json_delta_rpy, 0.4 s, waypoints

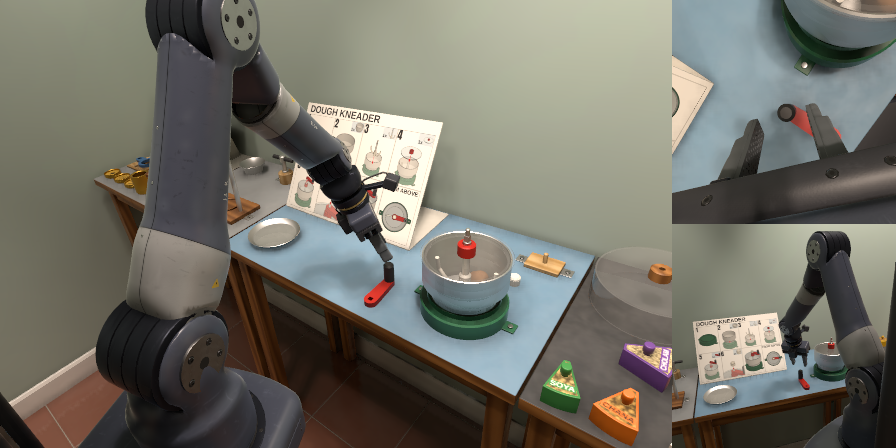R 497 -154 878, 16 -36 -92, -90 -43 0, 46. Base. Camera -202 -328 1390, 79 30 -53, 29 -95 -11

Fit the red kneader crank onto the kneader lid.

{"arm": {"position": {"x": 0.1, "y": -1.2, "z": -6.5}, "rotation": {"roll": 0.2, "pitch": -0.1, "yaw": -0.1}}, "base": {"forward": 0.1, "left": 0.1, "turn_left": 0.0}}
